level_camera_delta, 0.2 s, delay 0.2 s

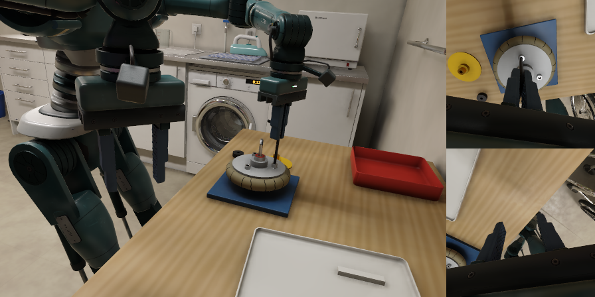R -97 189 349, 0 100 0, -87 -1 -49, 49. L 133 224 643, 0 100 -1, -70 -1 -71, 5. Base. Camera 371, 2 38 92, 100 -6 0

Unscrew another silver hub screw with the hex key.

L500503500500500500495 B500500500
